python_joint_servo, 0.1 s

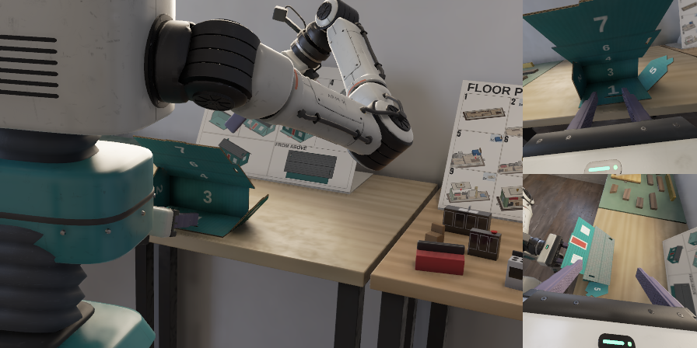R joints 57 39 -31 88 90 -95 137, 533 -160 213, 10 63 -77, 99 -17 0, 128. L joints 10 10 -71 105 -56 -67 74, 446 -46 28, 95 -15 -27, -16 -99 0, 58. Torso joints 355. Base. Camera -832 -496 501, 94 21 -27, 23 -97 4
right.servo_j([1.001, 0.672, -0.540, 1.544, 1.571, -1.662, 2.399])
right.gripper.move(0.128)
left.servo_j([0.170, 0.181, -1.241, 1.833, -0.981, -1.177, 1.288])
left.gripper.move(0.058)
torso.move(0.355)
base.move(0.000, 0.000, 0.000)

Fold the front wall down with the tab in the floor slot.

right.servo_j([1.022, 0.609, -0.579, 1.548, 1.527, -1.635, 2.448])
left.servo_j([0.263, 0.052, -1.384, 1.673, -1.016, -1.279, 1.392])
